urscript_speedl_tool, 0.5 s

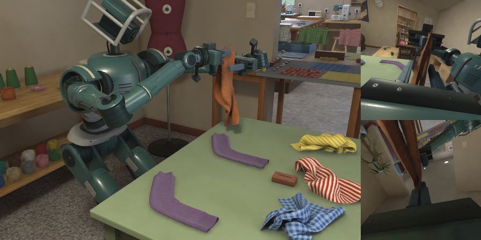R 169 219 1292, 76 -1 66, -65 -8 75, 3. L 169 277 1291, -75 -1 -66, -66 -1 75, 40. Base. Camera 1362, -1 35 94, 100 2 0

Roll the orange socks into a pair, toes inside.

speedl(in_tool([0.000, 0.000, 0.000, 0.00, 0.00, 0.00]), a=5) # right
rq_move(255) # right
speedl(in_tool([0.000, -0.001, -0.010, 0.00, 0.00, 0.00]), a=5) # left
rq_move(150) # left
set_base([0.000, 0.000, 0.000])
